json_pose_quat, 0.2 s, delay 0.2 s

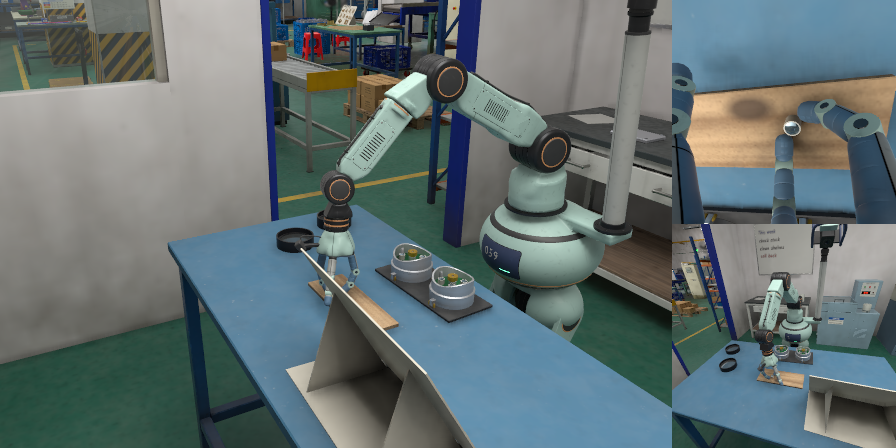R 587 -36 28, 10 14 -98, -63 -76 -17, 73, tips 0 -88 145, 19 11 147, -20 12 147. Base. Camera 1201 1089 749, -44 -81 -39, -88 48 0
{"arm": {"position": [0.587, -0.036, 0.028], "rotation": [0.083, -0.938, 0.336, -0.026], "gripper": 0.073, "thumb": [0.000, -0.088, 0.145], "index": [0.019, 0.011, 0.147], "middle": [-0.020, 0.012, 0.147]}, "base": [0.000, 0.000, 0.000]}

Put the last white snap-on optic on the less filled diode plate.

{"arm": {"rotation": [0.083, -0.938, 0.336, -0.027], "gripper": 0.068, "thumb": [0.000, -0.089, 0.145], "index": [0.015, 0.009, 0.147], "middle": [-0.016, 0.010, 0.147]}}
